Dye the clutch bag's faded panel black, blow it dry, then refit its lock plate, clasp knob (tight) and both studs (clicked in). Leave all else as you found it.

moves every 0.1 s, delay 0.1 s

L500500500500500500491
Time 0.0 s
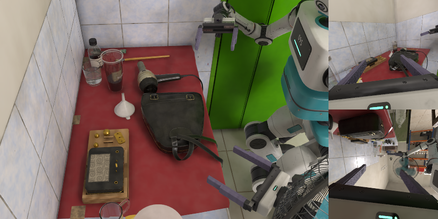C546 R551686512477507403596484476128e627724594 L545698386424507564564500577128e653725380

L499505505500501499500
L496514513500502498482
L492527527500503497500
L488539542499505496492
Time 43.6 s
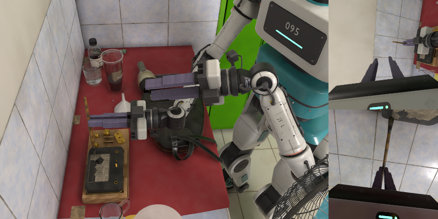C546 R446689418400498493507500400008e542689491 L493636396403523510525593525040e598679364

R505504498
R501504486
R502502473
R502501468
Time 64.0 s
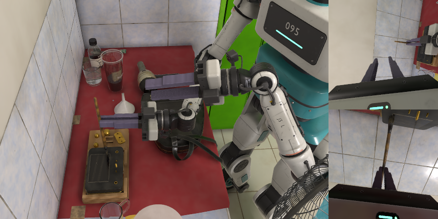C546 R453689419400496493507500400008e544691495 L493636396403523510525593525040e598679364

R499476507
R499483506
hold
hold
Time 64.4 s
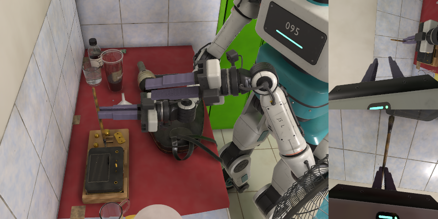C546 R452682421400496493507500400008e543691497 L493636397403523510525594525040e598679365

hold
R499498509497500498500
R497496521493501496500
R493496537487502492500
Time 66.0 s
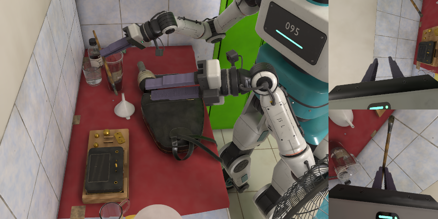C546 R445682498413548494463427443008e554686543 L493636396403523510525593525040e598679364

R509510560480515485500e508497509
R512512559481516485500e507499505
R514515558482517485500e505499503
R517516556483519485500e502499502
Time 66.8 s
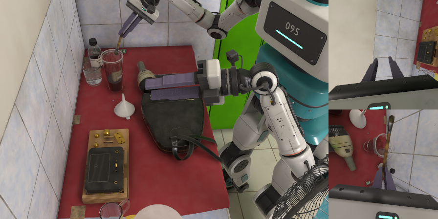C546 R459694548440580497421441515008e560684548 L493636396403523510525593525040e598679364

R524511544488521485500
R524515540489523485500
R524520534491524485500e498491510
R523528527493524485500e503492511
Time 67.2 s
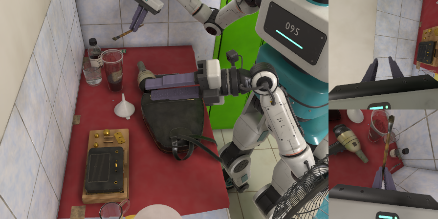C546 R469700566459591498422466552008e557681551 L493636396403523510525593525040e598679364

R523534522493524485500
R521536517494524486500
R519536513496525486500
R517536507498525486500
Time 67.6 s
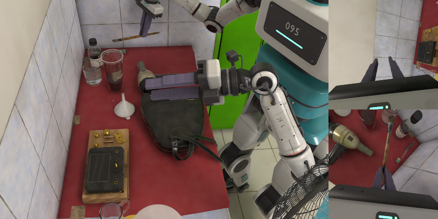C546 R479715575479598499441488580008e558680553 L493636396403523510525593525040e598679364

R515537502499525486500
R512538498499523487500
R509538495500521489500
R505537496501514493500
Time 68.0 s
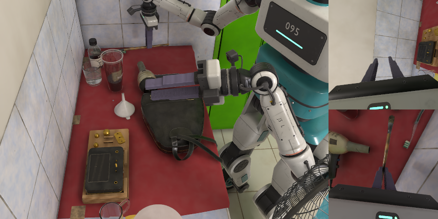C546 R485731576500600501473500596008e554681550 L493636396403523510525593525040e598679364

R502534498500507497500
R501527499500503499500
R500520499
R500512499
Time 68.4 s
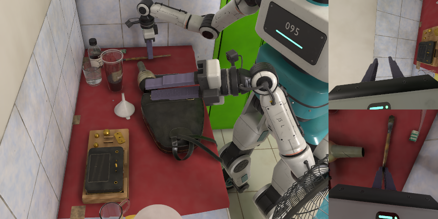C546 R486745575506600501484500599008e552683546 L493636397403523510525593525040e598679364

R500506500
hold
R500505500
hold
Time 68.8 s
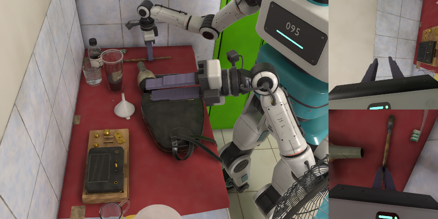C546 R486746575505600501484500599008e552683545 L493636396403523510525593525040e598679364

hold
R500501500
hold
hold
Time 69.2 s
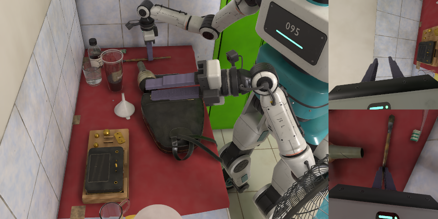C546 R486746575505600501484500599008e552683545 L493636396403523510525593525040e598679364

R500501500500500500500
R500500500
hold
hold
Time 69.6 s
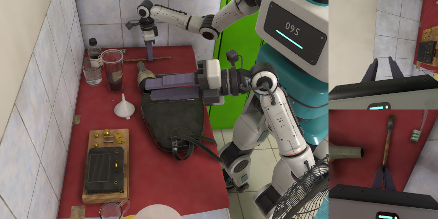C546 R486746575505600501484500599008e552683545 L493636396403523510525593525040e598679364

hold
R500500500500500500518
hold
hold
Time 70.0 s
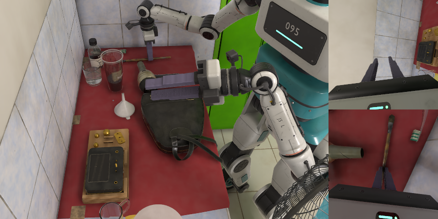C546 R486746575505600501484500599009e552683545 L493636396403523510525593525040e598679364

hold
hold
R500497500
R500491500
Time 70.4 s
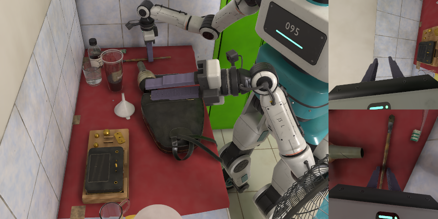C546 R486746575505600501484500599026e552683545 L493636396403523510525593525040e598679364

R501480499500497500500
R501470495500492501520
R502464487500483503500
R503463479500474505540
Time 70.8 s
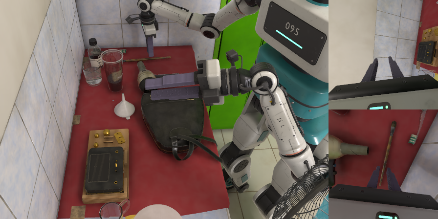C546 R486736573504600502475499597026e553683547 L493636397403523510525593525040e598679365

R504465471501464507540e525496519
R505467465502457508540e532481537
R506468462503453508529e531465547
R506468459504452507521e524458544
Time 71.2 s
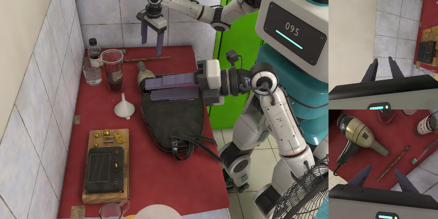C546 R488720560491599504427490568099e564680556 L493636396403523510525593525040e598679364

R506468457506452507500e514467529
R506469459507454507500e508480516
R505473465507460507500
R503478472506467506500
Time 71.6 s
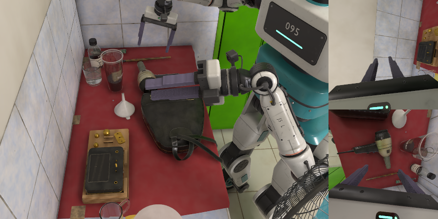C546 R491706542477597504403477504112e571666569 L493636396403523510525593525040e598679364

R502485481504478504500
R501491489502488502500
hold
R500499499500499500500
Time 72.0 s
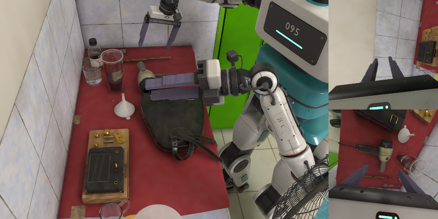C546 R492701535471596502407473474112e571663571 L493636396403523510525593525040e598679364

hold
hold
hold
R498505495499500498500
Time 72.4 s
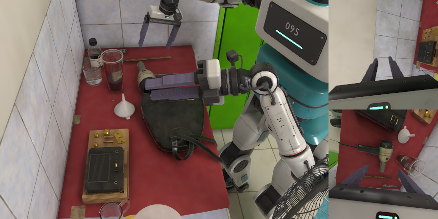C546 R492701535471596502407473474112e571663571 L493636396403523510525593525040e598679364

R497511489499500495500
R495519481498499492500
R494526473498499489500
R493529468498499488500
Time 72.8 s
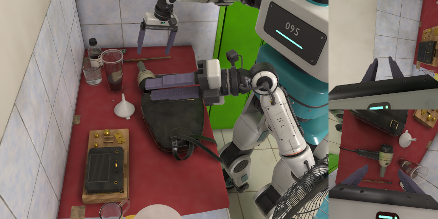C546 R490707529480598500405481474112e565660571 L493636396403523510525593525040e598679364

R493530468497500487500
R494531472497500488500e465497485
R494531477497500491500
R496532483497499494500
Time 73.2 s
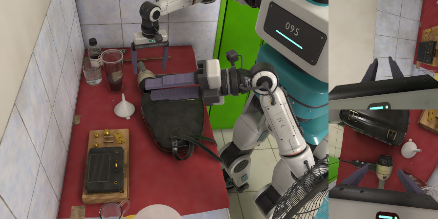C546 R488720516499600498404498474112e547655568 L493636396403523510525593525040e598679365

R498533491
R499533496
R500531499
R500524500
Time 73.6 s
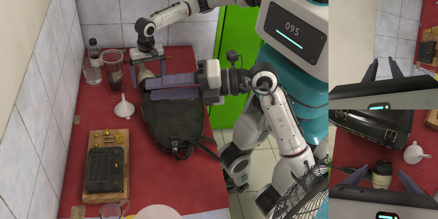C546 R487735513503600495404502473112e544662562 L493636397403523510525593525040e598679365

R500518500
R500511500
R500506500
hold
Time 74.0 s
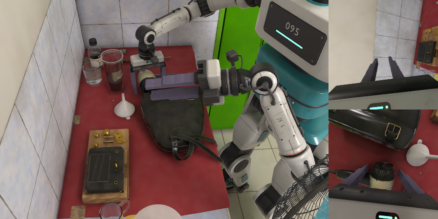C546 R487742513503600495404501473112e545666560 L493636396403523510525593525040e598679364

hold
R500499500500500500460
R500499500500500500460
R500500500500500500460
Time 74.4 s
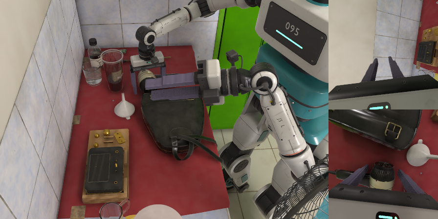C546 R487742513503600495404501473112e545666560 L493636396403523510525593525040e598679364

R500500500500500500460
R499500500500500500460
R499500500500500500490
R499500500500500500490
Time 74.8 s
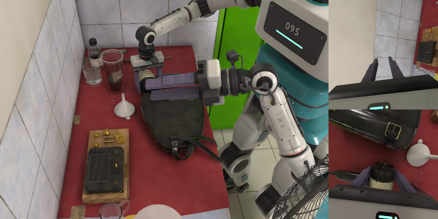C546 R487742513503600495404502473081e545666560 L493636396403523510525593525040e598679364

R499500500500500500490
hold
hold
hold
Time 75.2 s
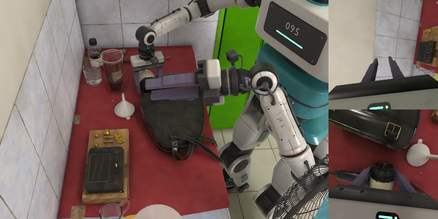C546 R487742513503600495404502473081e545666560 L493636396403523510525593525040e598679364

hold
hold
R499494500
R500487500
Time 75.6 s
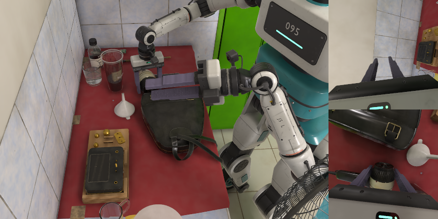C546 R487742513503600495404502473081e545666560 L493636396403523510525593525040e598679364

R499474500
R500462501
R499454501
R500451500
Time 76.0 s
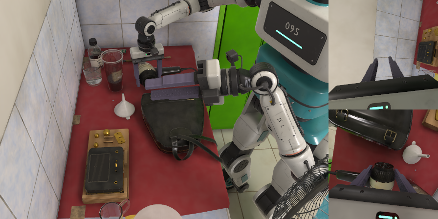C546 R487730513502600495404501473081e544661562 L493636397403523510525593525040e598679364

R498450497498501501500e494485505
R496451493495503502500
R493453485491507505500
R489454478486510508500
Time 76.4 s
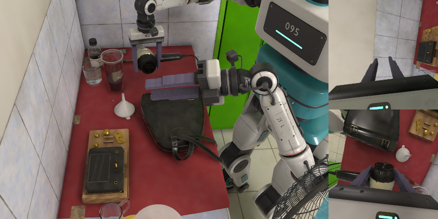C546 R485709510499599489403496477081e543655565 L493636397403523510525593525040e598679364

R487456473482511509500
R484457471480512509500
R483456469478513509500
R483455468477513509500
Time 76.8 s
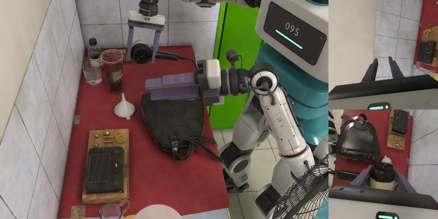C546 R479690498481591463402479498081e546659565 L493636397403523510525593525040e598679364

R483457468477512508500
R482460467476511508500
R481467464475510507500e503529476
R479475460475510506500
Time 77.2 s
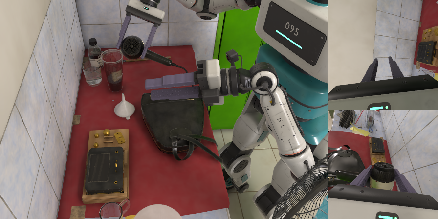C546 R471672484462569439408471525081e548668559 L493636397403523510525593525040e598679364

R478482456475509505500
R477486454474508505500
R477487454473507505500
R477488454473505504500
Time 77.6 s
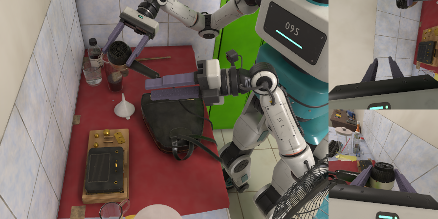C546 R461665464449538423414477546081e549682545 L493636397403523510525593525040e598679365

R478488455473504504500
R479489455474504504500e507522445
R483491454477503503500
R487495452481502502500
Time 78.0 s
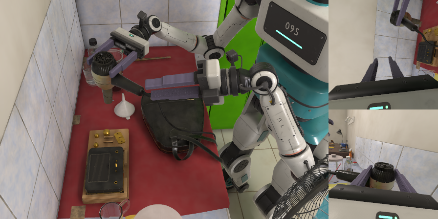C546 R451660445443503418418493557081e552693524 L493636397403523510525593525040e598679365

R493500450488502501500
R499505449494501501500
R503508449
R505509450e502499467
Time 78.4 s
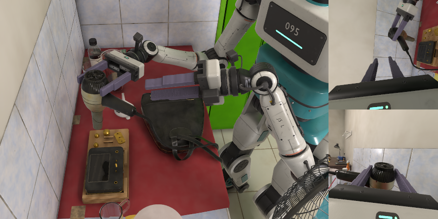C546 R448660423442488420419500559081e553696505 L493636396403523510525593525040e598679365

R505507458e503498471
R504505469
R502502483
R501501492
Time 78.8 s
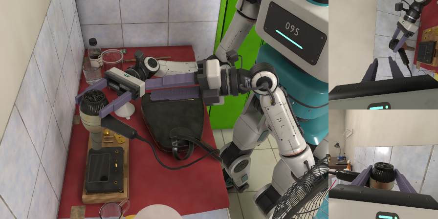C546 R450664407442489419419500559081e553695493 L493636396403523510525593525040e598679365

hold
hold
hold
R500499500498501499500
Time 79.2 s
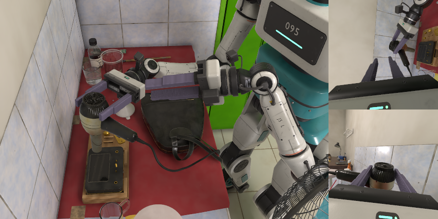C546 R450664406442489419419500558081e553695492 L493636396403523510525593525040e598679365

hold
hold
hold
hold
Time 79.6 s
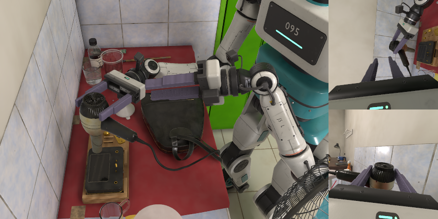C546 R450664406441489420419501559081e553695492 L493636396403523510525593525040e598679364

hold
hold
hold
hold
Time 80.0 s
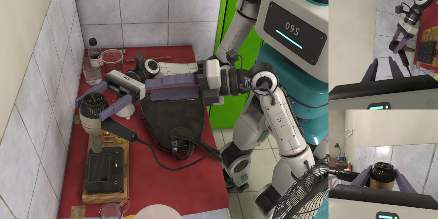C546 R450664406441489420419501559081e553695492 L493636396403523510525593525040e598679364

hold
hold
hold
hold
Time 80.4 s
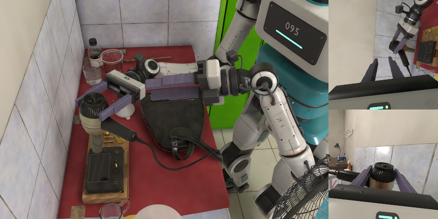C546 R450664406441489420419501559081e553695492 L493636396403523510525593525040e598679364

hold
hold
hold
hold
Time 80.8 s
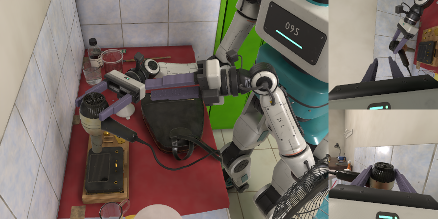C546 R450664406441489420419501559081e553695492 L493636396403523510525593525040e598679364

hold
hold
hold
hold
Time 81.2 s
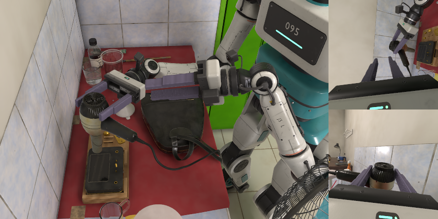C546 R450664406441489420419501559081e553695492 L493636396403523510525593525040e598679364

hold
hold
hold
hold
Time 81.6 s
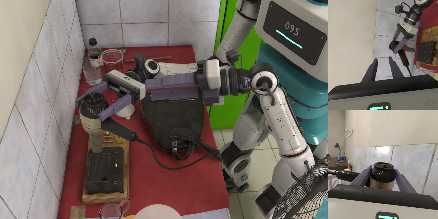C546 R450664406441489420419501559081e553695492 L493636396403523510525593525040e598679364

hold
hold
hold
hold
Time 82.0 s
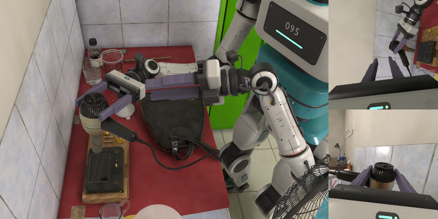C546 R450664406441489420419501559081e553695492 L493636396403523510525593525040e598679364

hold
hold
hold
hold
